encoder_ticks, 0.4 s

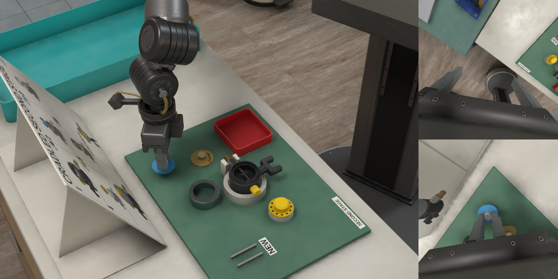R joints 110 15 -132 76 -58 27 -148, 626 -219 42, 0 0 -100, -87 -49 0, 17. L joints 138 33 -133 94 -75 37 141, 532 343 239, 0 0 -100, 0 -100 0, 110. Torso joints 623. Camera 1307 438 1024, -56 -44 -70, -59 80 -3
3295,2220,549,2910,1384,2355,362,17,3618,2426,531,3122,1198,2474,3652,110,623

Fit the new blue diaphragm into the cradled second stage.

3333,2161,611,2957,1344,2365,458,0,3618,2426,531,3121,1198,2474,3652,110,623
